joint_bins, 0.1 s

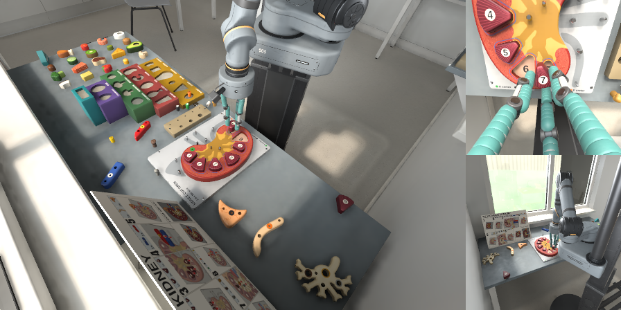R joints -74 116 41 129 0 11 108, 318 -40 74, 0 1 -100, 41 -91 -1, 27. Torso joints 818. Base. Camera 850 178 653, -56 -22 -80, -43 90 4

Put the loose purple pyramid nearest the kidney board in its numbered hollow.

130 128 133 127 123 124 140 41 128 128 128 128
